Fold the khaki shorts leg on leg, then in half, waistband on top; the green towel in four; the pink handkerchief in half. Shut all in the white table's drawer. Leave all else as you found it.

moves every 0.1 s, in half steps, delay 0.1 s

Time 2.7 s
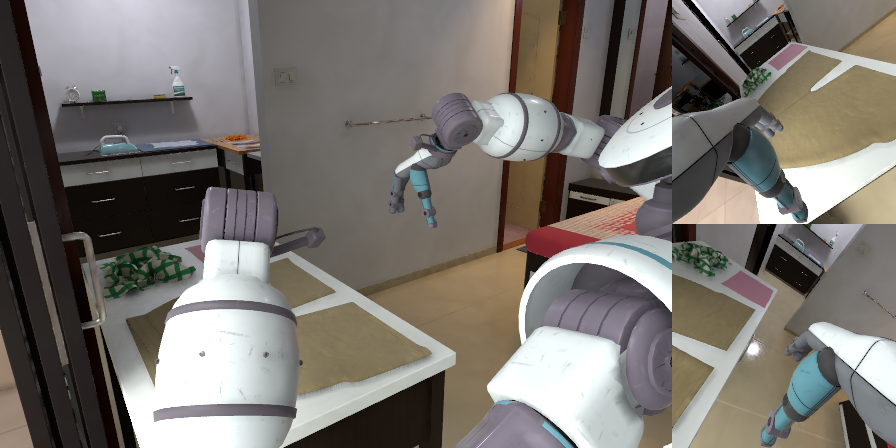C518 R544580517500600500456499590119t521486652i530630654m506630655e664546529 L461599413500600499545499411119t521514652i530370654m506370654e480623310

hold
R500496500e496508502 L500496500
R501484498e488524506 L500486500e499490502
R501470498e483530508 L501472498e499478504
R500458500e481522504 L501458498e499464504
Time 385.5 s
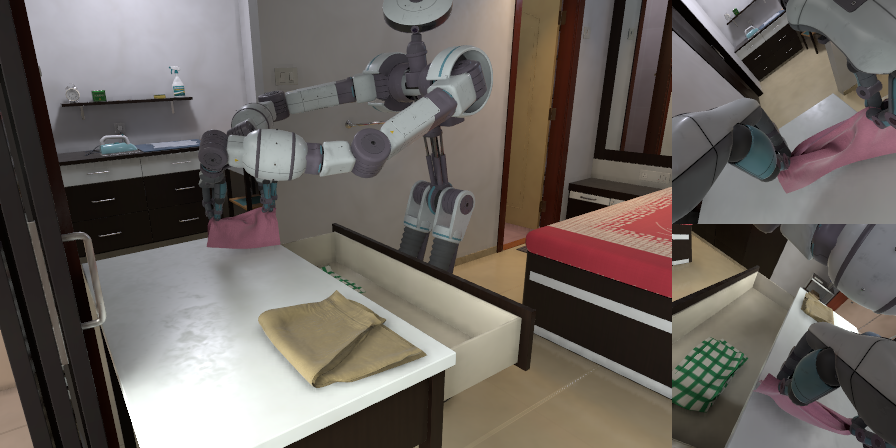C518 R441602626499600501551501414000t518553651i527567653m506567652e436529756 L406604604500600499552499414000t520445651i527433653m506433653e524558598

R520478502 L520478502
R513486502 L514486500
hold
R502498501 L502500501
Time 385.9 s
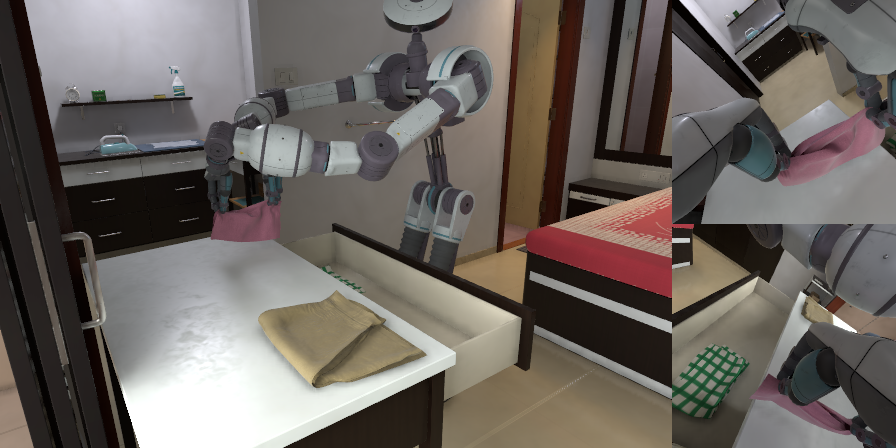C518 R446597627500600501551501414000t518553651i527567653m506567652e436527758 L410599605500600499552499414000t520445651i527433653m506433653e528559594

hold
hold
hold
hold
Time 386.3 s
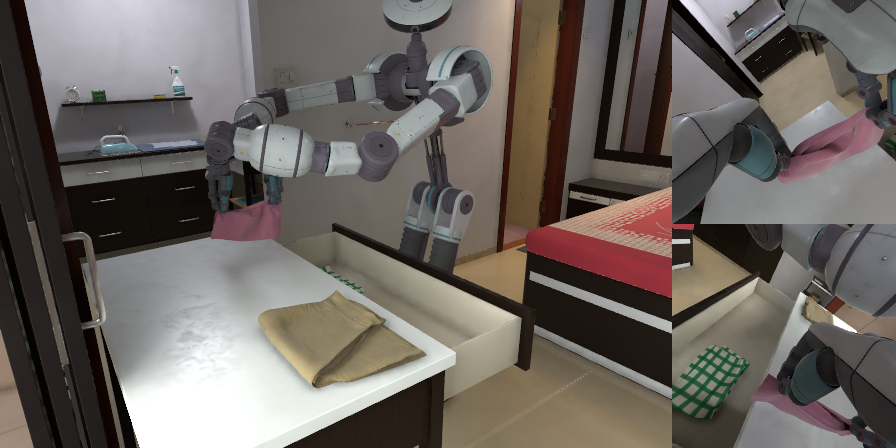C518 R446597627500600501551501414000t518553651i527567653m506567652e436527758 L410599605500600499552499414000t520445651i527433653m506433653e529560594

hold
hold
hold
hold
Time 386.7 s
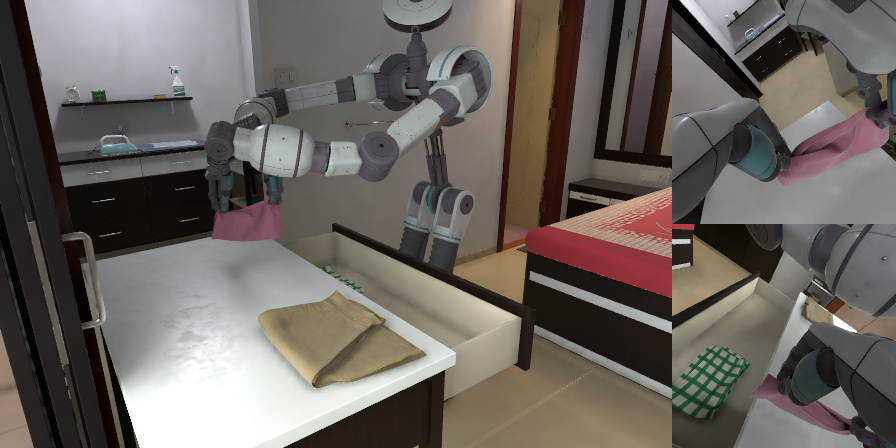C518 R446597627500600501551501414000t518553651i527567653m506567652e436527758 L410599605500600499552499414000t520445651i527433653m506433653e529560594

hold
hold
hold
hold
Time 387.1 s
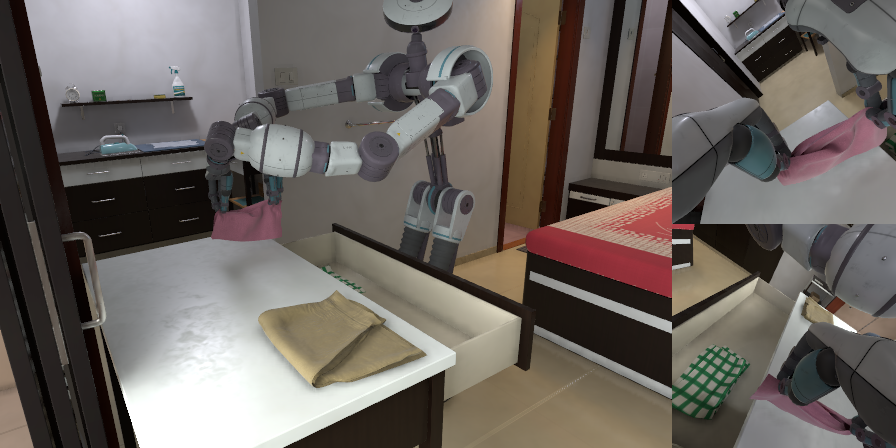C518 R446597627500600501551501414000t518553651i527567653m506567652e436527758 L410599605500600499552499414000t520445651i527433653m506433653e529560594

hold
R502500501 L504500501
R506500502 L507500500
R515502503 L513500502
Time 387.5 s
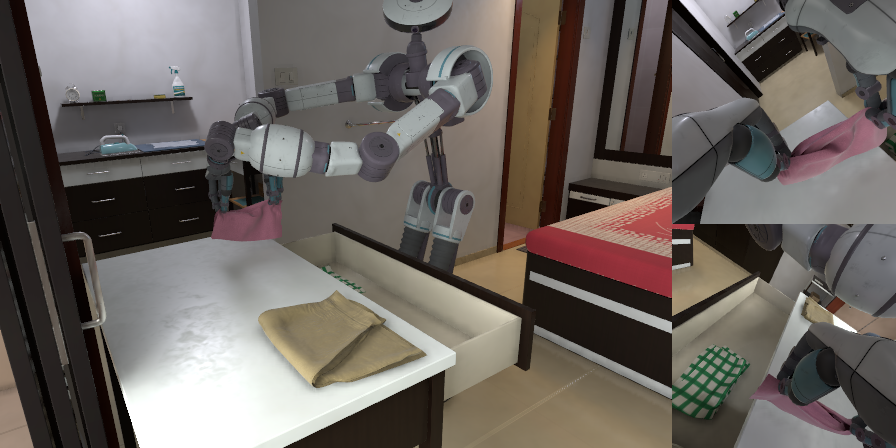C518 R446597627500600501551501414000t518553651i527567653m506567652e436527758 L411599605500600499552499414000t520445651i527433653m506433653e529560594

R521502505 L519500504
R528500505 L528500505500502500500
R534498507 L535500505
R542500507 L543500508
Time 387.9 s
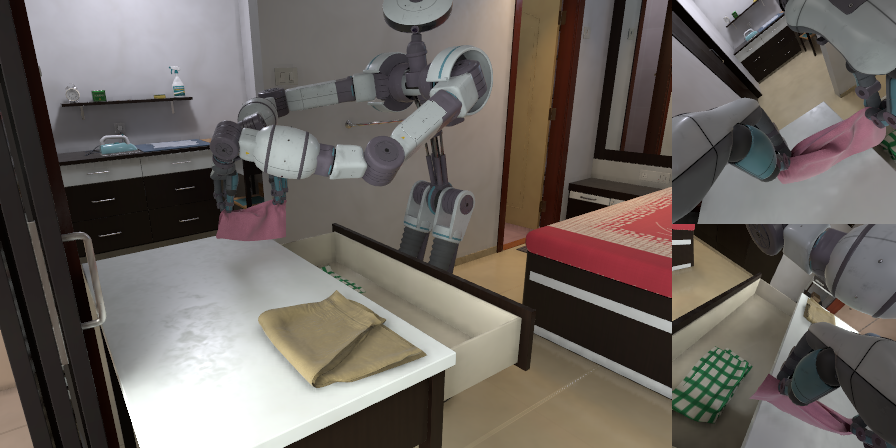C518 R450597628500600501551501414000t518553651i527567653m506567652e436527759 L415599606500600499551499414000t520445651i527433653m506433653e532563592

R549502507e499492509 L550502508
R556502507e498490506 L557502505
R561498506499500502500 L563502504
R570502504 L568502503500500500500
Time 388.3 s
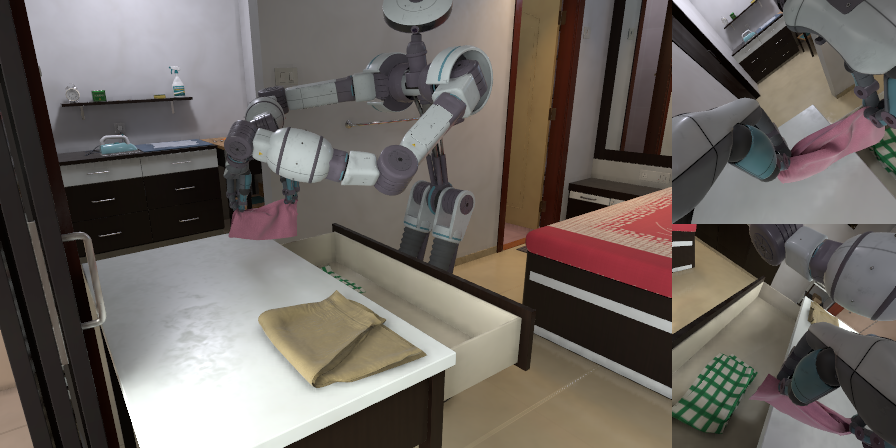C518 R460597630500600501551501414000t518553651i527567653m506567652e436526760 L425599608500600499551499414000t520445651i527433653m506433653e541569587

R574502502 L572502501
R575502501 L573504499
R572502498e499494484 L571504495
R569504494 L568506493500500500500
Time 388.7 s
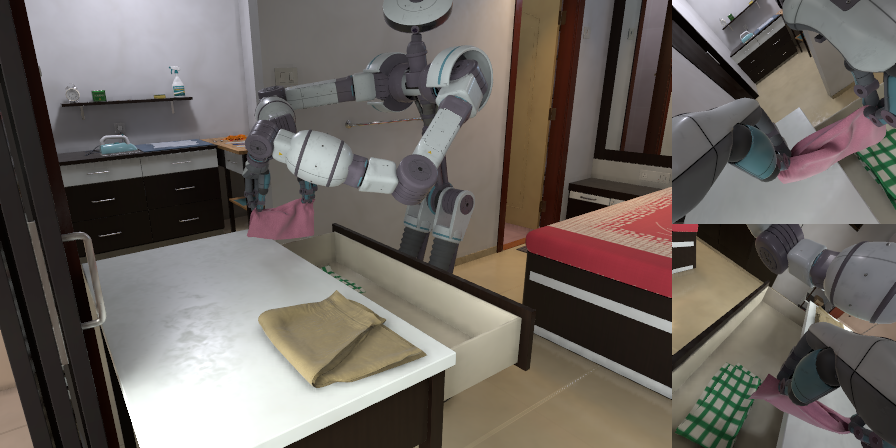C518 R475597630499600501551501414000t518553651i527567653m506567652e436526760 L440600608499600498551499414000t520445651i527433653m506433653e554575582

R567504490 L567506490
R567504488500500500500 L567506488
R566506485499500502500 L565504484
R566506482 L566506482500500500500
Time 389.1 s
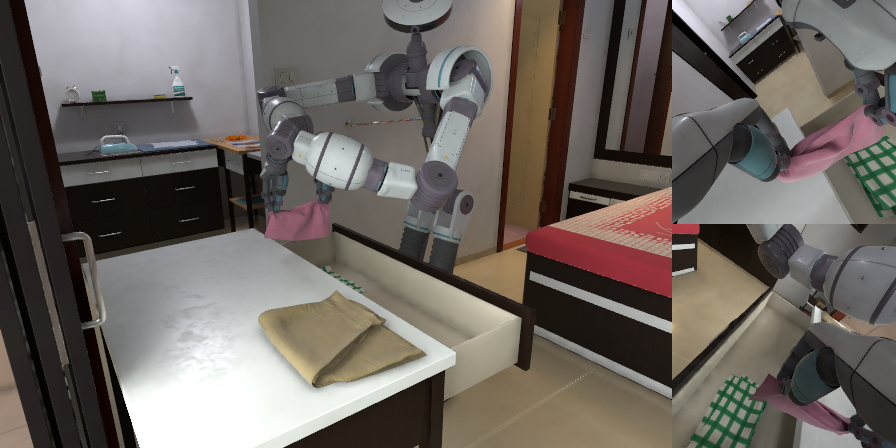C518 R489598629498600501551501414000t518553651i527567653m506567652e435525755 L453601607499600498551499414000t520445651i527433653m506433653e567579577

R567508480 L566508478
R569510477499500502500e502508451 L569512477499500502500
R570512473 L569512474
R569512470496500502500 L569512470
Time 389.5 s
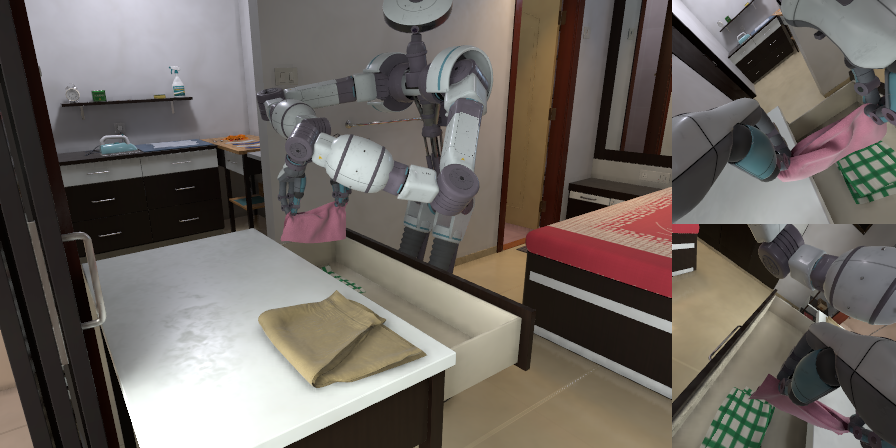C518 R502600625497600500551501414000t518553651i527567653m506567652e436527746 L467602603497600497552499414000t520445651i527433653m506433653e581581573

R568514469 L567514466500500500500
R564514467 L564518464
R561516464499500502500 L559518463499500502500
R557518459e518520432 L554518460
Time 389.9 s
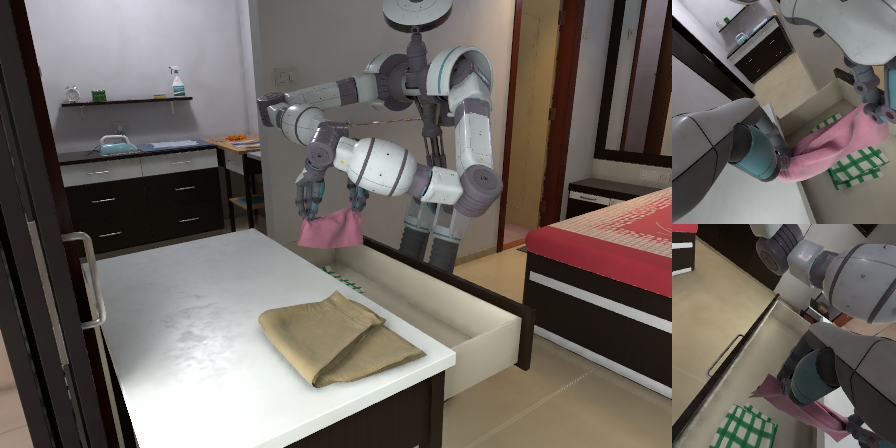C518 R516603618497600499551501414000t518553651i527567653m506567652e438532734 L480605596497600497552499414000t520445651i527433653m506433653e596582570

R551518457 L551518457
R543518455 L545520456
R539522454 L540522452
R537524450 L535524449
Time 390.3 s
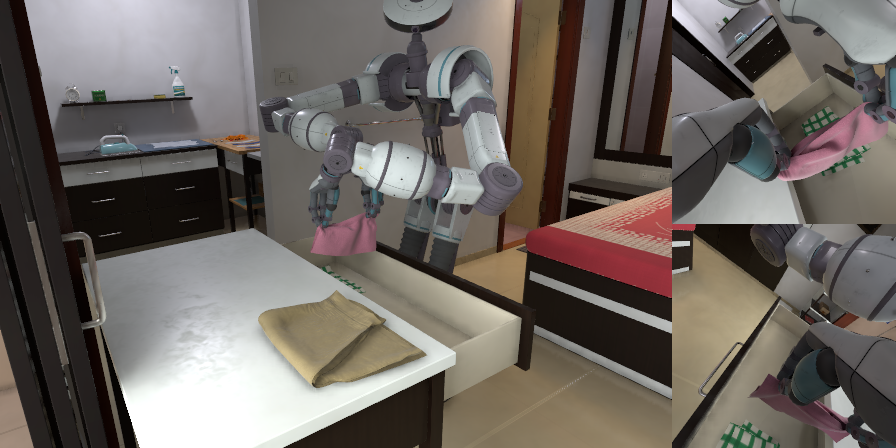C518 R526607610496600499551501414000t518553651i527567653m506567652e442536721 L491609587496600496552499414000t520445651i527433653m506433653e609580568

R536526447 L535526446e541484490
R537532446 L536532444500500500500
R539534444e530522438 L536534444
R537536443 L535536442
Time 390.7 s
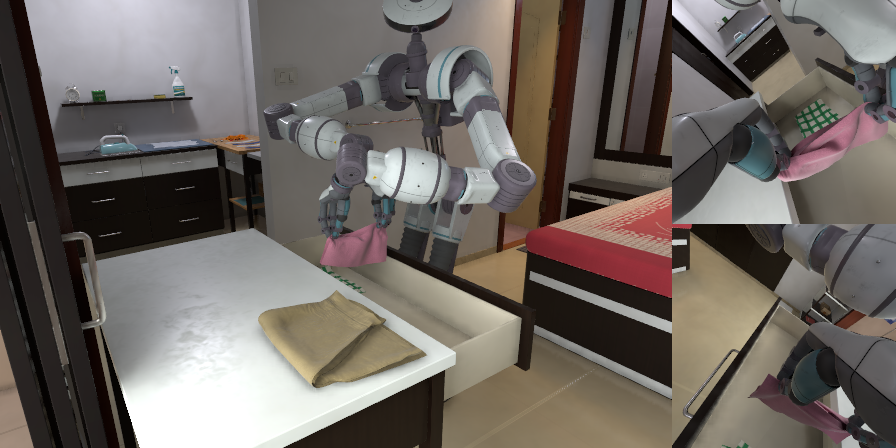C518 R533613599496600499551501414000t518553651i527567653m506567652e448542709 L498615577496600496551499414000t520445651i527433653m506433653e617578566

R534538443 L534538443
R535542446 L533540445
R532542449 L532542449
R531542451 L530542453
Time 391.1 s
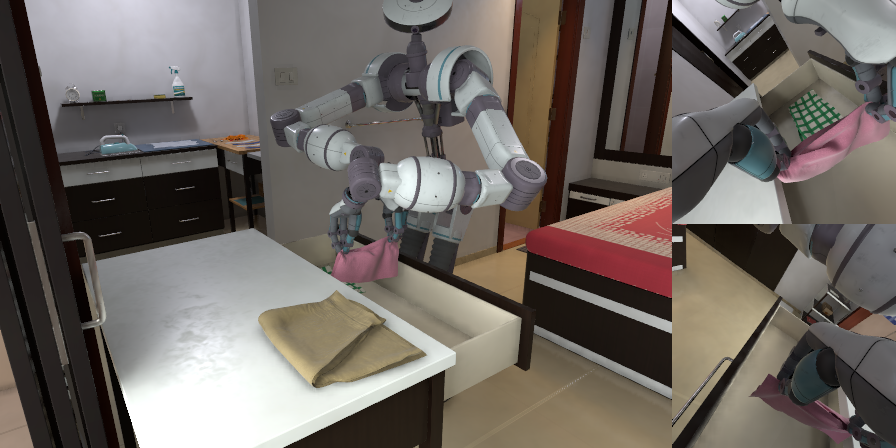C518 R541621588496600499551501414000t518553651i527567653m506567652e455547698 L505623566496600497551499414000t520445651i527433653m506433653e624577566

R526542455 L529542454
R526542459 L526544459
R522542464e533520467 L521542463
R519540469 L517540468
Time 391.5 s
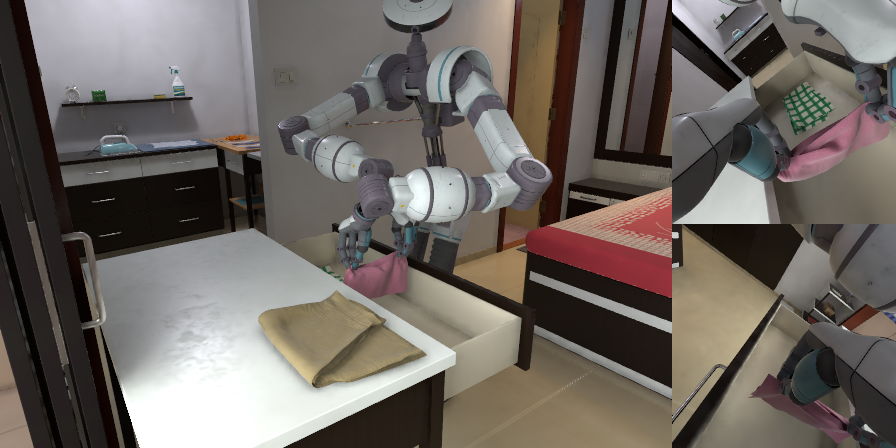C518 R547629579496600499551501414000t518553651i527567653m506567652e463553689 L511631557496600497551499414000t520445651i527433653m506433653e628577566

R516538473 L516540473
R516538477e531544490 L514538476
R512536479e533560501 L512536479
R511532484e535568509 L509530484
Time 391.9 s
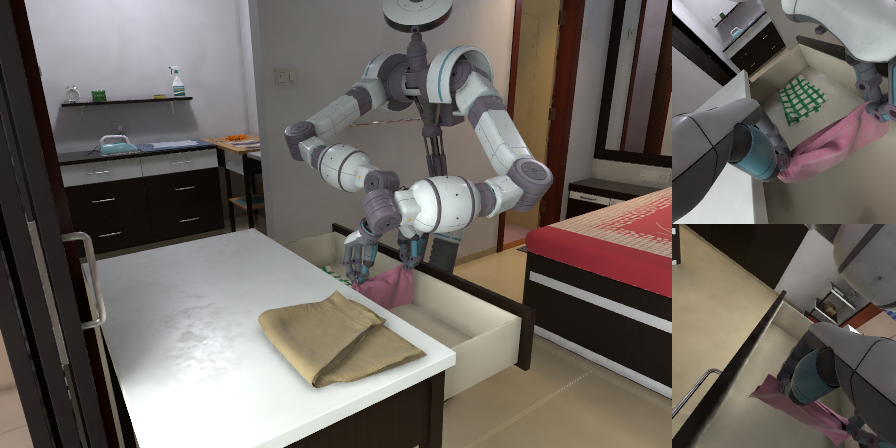C518 R550637574496600499551501414000t518553651i527567653m506567652e469558685 L515639552496600497551499414000t520445651i527433653m506433653e629578567

R509528487e534564511 L508528488
R505524489e528552509 L505524489
R505520493499500502500e523540509 L506522492
R503516495e520532506 L505518493499500502500
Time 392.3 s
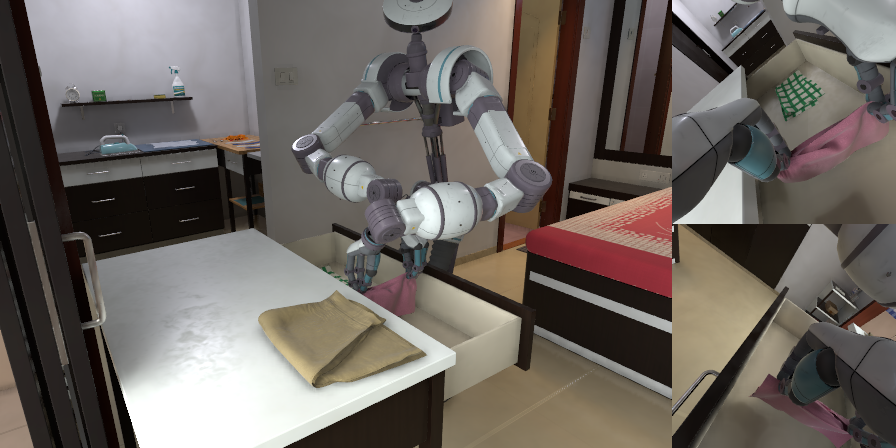C518 R552643571496600499551501414000t518553651i527567653m506567652e476570686 L516645549497600497551499414000t520445651i527433653m506433653e629579568

R501512496e519528508 L503512495
R502510497e516528509 L502510497
Re513526509
R501502498 L498502499
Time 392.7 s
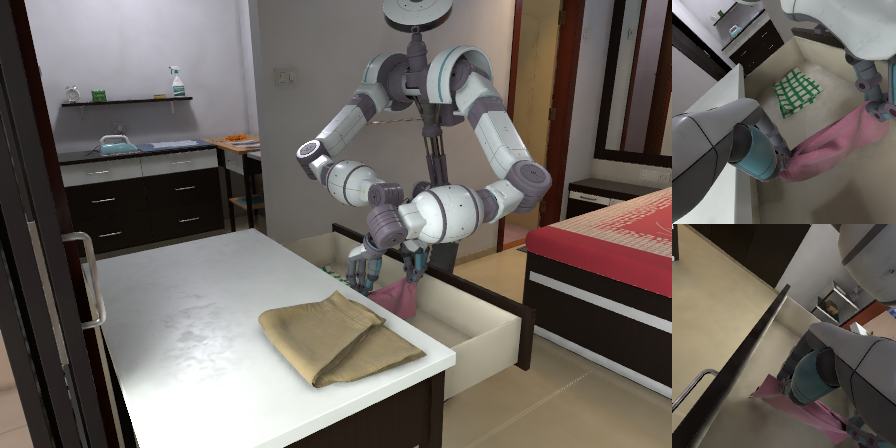C518 R552645570495600498551501414000t518553651i527567653m506567652e480576688 L517647548496600496551499414000t520445651i527433653m506433653e629580569

hold
R500500500
hold
hold
